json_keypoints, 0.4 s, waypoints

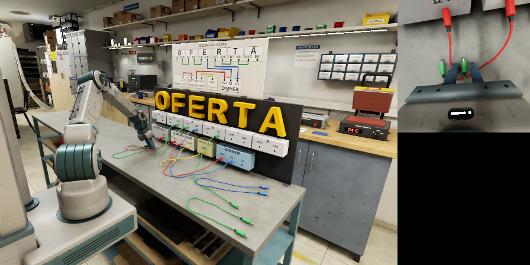R 610 359 876, 40 -4 -91, -9 -100 0, 30. Base. Camera -177 -680 1363, 73 61 -29, 65 -76 2
{"arm": {"points": [561.8, 363.0, 986.2, 612.2, 383.7, 876.4, 607.9, 333.4, 876.5]}, "base": [0.0, 0.0, 0.000]}

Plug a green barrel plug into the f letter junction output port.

{"arm": {"points": [561.2, 362.5, 986.0, 611.2, 378.8, 876.2, 607.7, 337.5, 876.3]}, "base": [0.2, 0.0, 0.000]}
